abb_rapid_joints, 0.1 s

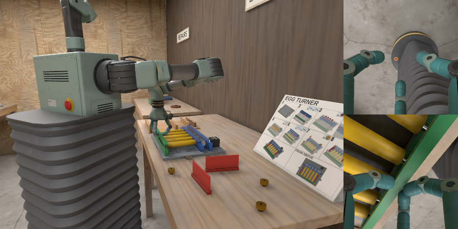R joints 94 35 -112 133 -127 88 119, 347 -134 58, 1 0 -100, -71 71 0, 11, tips 0 -18 132, 6 9 128, -6 9 129. L joints 88 68 -80 135 -125 119 -12, 340 302 163, 0 0 -100, 78 -63 0, 54, tips 0 35 147, 31 -18 147, -31 -18 147. Torso joints 409. Base. Camera -498 -728 387, 83 51 -21, 52 -86 -2
T_ROB_R: MoveAbsJ [94.0,34.7,-111.5,133.0,-127.2,87.7,119.0], vmax, fine, tool0;
T_ROB_R: g_MoveTo 11.0;
T_ROB_R: Set_thumb [0.0,-18.1,132.4];
T_ROB_R: Set_index [6.0,9.3,128.3];
T_ROB_R: Set_middle [-6.4,9.3,128.7];
T_ROB_L: MoveAbsJ [88.1,68.1,-80.0,135.2,-124.8,118.8,-12.0], vmax, fine, tool0;
T_ROB_L: g_MoveTo 54.4;
T_ROB_L: Set_thumb [0.0,34.6,146.8];
T_ROB_L: Set_index [30.7,-17.8,146.7];
T_ROB_L: Set_middle [-30.5,-18.1,146.6];
Set_torso [408.7];
Set_base [0.0,0.0,0.0];

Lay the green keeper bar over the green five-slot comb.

T_ROB_R: MoveAbsJ [93.5,34.6,-111.8,132.9,-127.8,87.5,119.1], vmax, fine, tool0;
T_ROB_R: g_MoveTo 0.0;
T_ROB_R: Set_thumb [0.0,-0.7,119.9];
T_ROB_R: Set_index [-5.0,-2.7,115.8];
T_ROB_R: Set_middle [5.6,-2.7,115.7];
T_ROB_L: Set_thumb [0.0,34.5,146.9];
T_ROB_L: Set_index [29.9,-17.6,146.0];
T_ROB_L: Set_middle [-30.2,-17.9,146.5];
